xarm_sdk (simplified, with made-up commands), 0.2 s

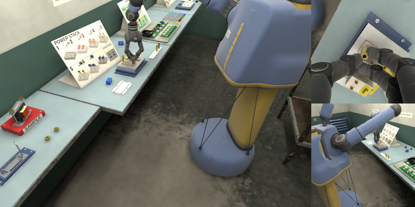R 736 -106 926, -1 1 -100, 100 10 -1, 0, tips 0 -11 176, 15 14 178, -15 1 174. Base. Camera 751 1184 1579, -10 -77 -63, -99 11 3
arm.set_servo_cartesian([735.6, -105.9, 925.9, -179.6, -0.4, 95.6])
arm.set_gripper_position(0)
arm.move_thumb(0.0, -11.1, 176.0)
arm.move_index(15.2, 14.2, 177.8)
arm.move_middle(-15.2, 0.8, 173.7)
base.move(0.0, 0.0, 0.0)

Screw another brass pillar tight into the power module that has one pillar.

arm.set_servo_cartesian([736.7, -105.5, 927.6, -179.8, -0.4, 97.7])
arm.set_gripper_position(1)
arm.move_thumb(0.0, -9.7, 175.0)
arm.move_index(15.2, 12.2, 176.9)
arm.move_middle(-15.2, 0.8, 173.2)
base.move(0.1, -0.2, 0.0)
